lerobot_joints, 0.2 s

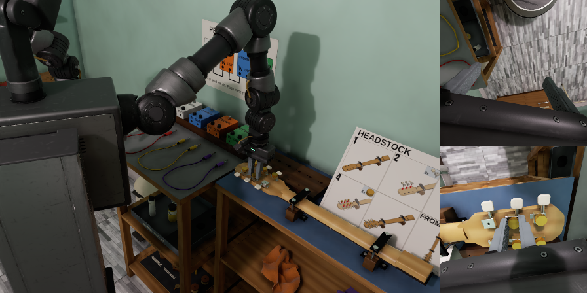R joints -27 131 -66 125 8 1 164, 163 -607 93, 0 0 -100, 85 53 0, 18. L joints 129 -14 -128 98 -37 32 -156, 454 -52 211, 0 0 -100, 0 100 0, 110. Torso joints 777. Base. Camera -745 -138 829, 79 -30 -53, -33 -94 3
{"right_j1.pos": -27.2, "right_j2.pos": 131.1, "right_j3.pos": -65.7, "right_j4.pos": 125.4, "right_j5.pos": 7.9, "right_j6.pos": 0.7, "right_j7.pos": 163.9, "right_grip.pos": 17, "left_j1.pos": 129.5, "left_j2.pos": -14.2, "left_j3.pos": -128.1, "left_j4.pos": 98.0, "left_j5.pos": -37.0, "left_j6.pos": 31.8, "left_j7.pos": -155.7, "left_grip.pos": 100, "t1.pos": 776.6, "forward.pos": 0.0, "left.pos": 0.0, "turn_left.pos": 0.0}

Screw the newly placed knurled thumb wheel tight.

{"right_j1.pos": -27.2, "right_j2.pos": 131.1, "right_j3.pos": -65.7, "right_j4.pos": 125.4, "right_j5.pos": 7.9, "right_j6.pos": 0.8, "right_j7.pos": 164.0, "right_grip.pos": 30, "left_j1.pos": 129.5, "left_j2.pos": -14.2, "left_j3.pos": -128.1, "left_j4.pos": 98.0, "left_j5.pos": -37.0, "left_j6.pos": 31.8, "left_j7.pos": -155.7, "left_grip.pos": 100, "t1.pos": 776.7, "forward.pos": 0.2, "left.pos": 0.1, "turn_left.pos": 0.0}
